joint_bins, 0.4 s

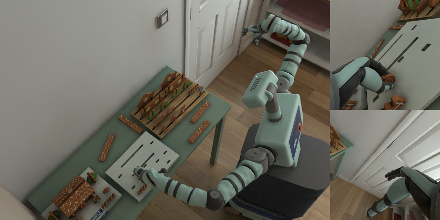R joints 111 122 -36 118 157 -141 111, 379 -411 295, 0 0 -100, 87 -50 0, 81, tips 13 -10 103, 18 89 104, 3 90 105. L joints 92 94 -74 76 131 -56 -5, 653 465 44, 4 -3 -100, -95 32 -5, 17, tips 12 -25 105, 18 -54 105, 3 -55 105. Torso joints 80. Base. Camera 223 1004 1647, 25 -50 -83, -92 -40 -4

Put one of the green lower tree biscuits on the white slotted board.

128 128 128 128 128 128 128 255 128 128 128 128 128 128 128 128 128 131 129 129 127 129 122 131 65 128 128 128 128 128 128 128 129 128 128 128 128 128
